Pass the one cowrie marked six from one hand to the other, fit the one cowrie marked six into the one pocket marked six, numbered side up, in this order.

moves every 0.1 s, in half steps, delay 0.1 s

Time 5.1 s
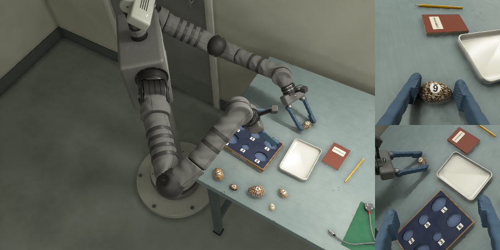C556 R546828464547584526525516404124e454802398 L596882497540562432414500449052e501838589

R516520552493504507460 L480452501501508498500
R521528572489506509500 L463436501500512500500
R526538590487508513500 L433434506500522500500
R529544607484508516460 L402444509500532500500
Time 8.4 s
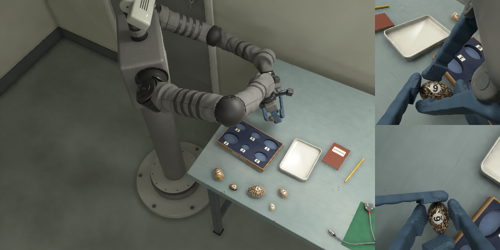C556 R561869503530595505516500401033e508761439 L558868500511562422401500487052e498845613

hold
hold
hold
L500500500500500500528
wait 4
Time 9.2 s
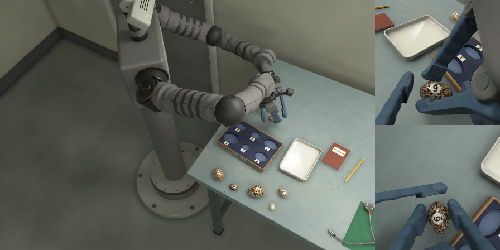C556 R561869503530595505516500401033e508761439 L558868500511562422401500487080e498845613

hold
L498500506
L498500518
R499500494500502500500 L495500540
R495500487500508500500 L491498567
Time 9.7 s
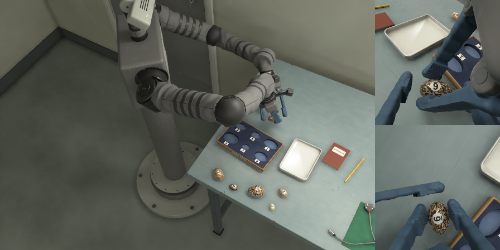C556 R561869503530595505515500401033e508761439 L558868502511562422401500487080e498845615

R488500471500516500500 L486488592
R481500456500526500500 L484472610
R474500442500534500500e472504462 L483456614
R470500429498540499500e467506456 L485446608
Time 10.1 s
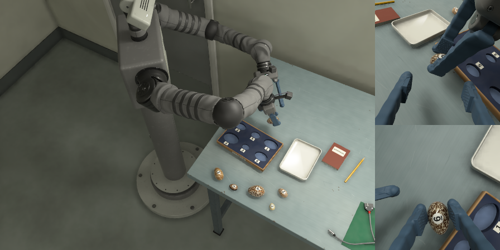C556 R559869497530595502504501400033e505761435 L556864518511561422401501486080e495846629

R468502423498544499500 L487448588
R465502419498546499500 L490456565
R464502418499548502500 L494470542
R464502418499548502500
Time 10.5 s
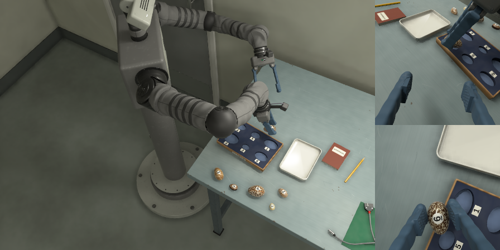C556 R553869483530595494477501403033e499762427 L554857530511562422401501486080e493843639

R465502419499548502500
R465502419500548500500
R465502419498546499500 L499500502
R463502419498546499500
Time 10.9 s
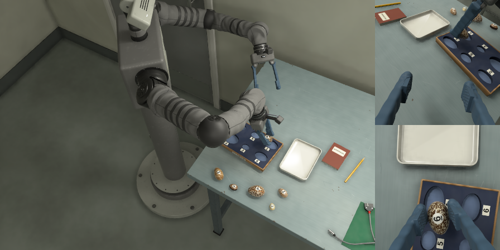C556 R548869472528595487456501410033e492764420 L554856531511561422401500487080e493842640

R465510426497544501500
R470524437499538502500 L500500500
R481536453499528502500
R490540472
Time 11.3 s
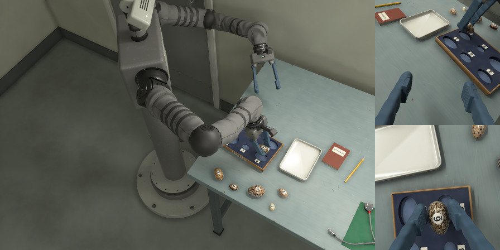C556 R543872461524595481438500422033e487767415 L554856531511562422401500487080e493842640

R495532487
hold
R498508499
hold
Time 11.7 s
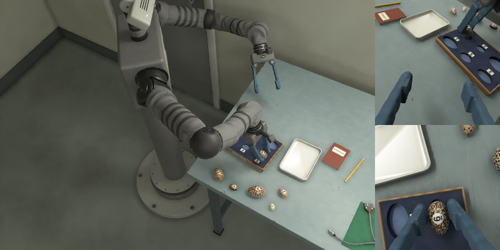C556 R543876460523595480435500424033e487769415 L554856531511562422401500487080e493842640

hold
hold
R499506502502502501500
R499512502
R499514502
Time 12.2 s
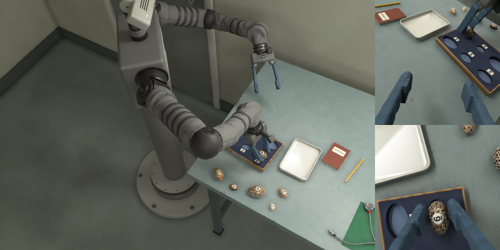C556 R542877460523595481435500424033e488769415 L554856531511562422401500487080e493842640

R500514500502502501500
R500512500
R500512500502500501510
R500508500500500500508
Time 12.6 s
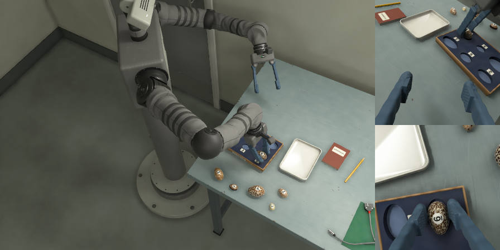C556 R542879460522596481434500425033e489770415 L554856531511562422401500487080e493842640

hold
R500502500500500500500
hold
hold
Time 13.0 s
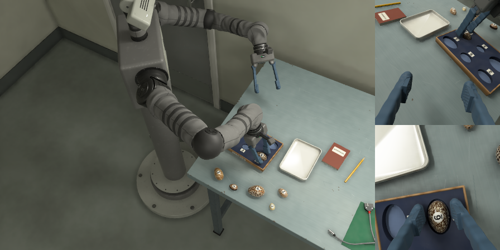C556 R542879460522596481434500425041e489770415 L554856531511562422401500487080e493842640

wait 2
R499490502
R498478503500500500540
R496454502500500500540
R493432500500500500540
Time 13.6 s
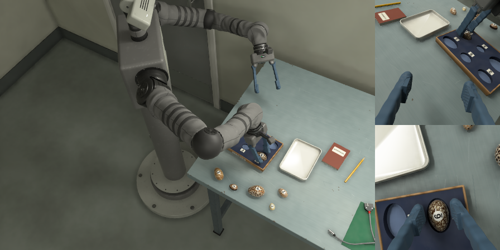C556 R542875460522596481434500425041e488769415 L554856531511562422401500487080e493842640

R492410487500500500540
R492396473500500500540e429480466
R491396463500500500526
R491408460
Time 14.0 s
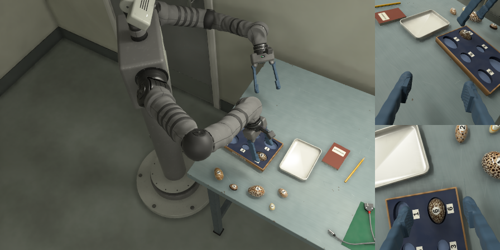C556 R541862457523596482434501425086e478766410 L554856531511561422401500487080e493842640

R494430467
R495450475
R498472484
hold
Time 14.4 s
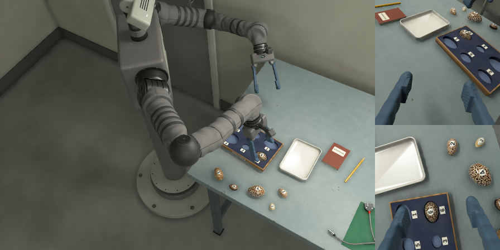C556 R540852453523596482435501424091e470765407 L554856531511561422401500487080e493842640

hold
hold
hold
hold
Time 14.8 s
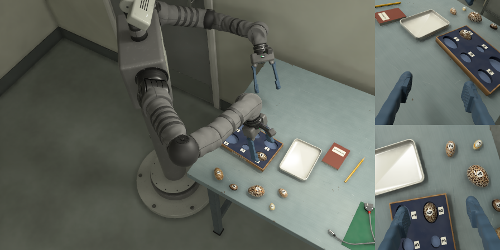C556 R540852452522596481434501425091e470765407 L554856531511562422401500487080e493842640

hold
hold
hold
hold
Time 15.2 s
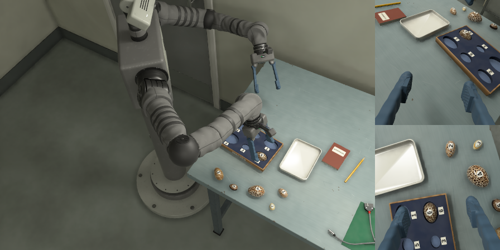C556 R540852452522596481434501425091e470765407 L554856531511562422401500487080e493842640

hold
hold
hold
hold
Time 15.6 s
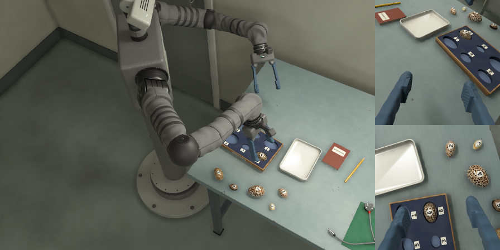C556 R540852452522596481434501425091e470765407 L554856531511562422401500487080e493842640

done
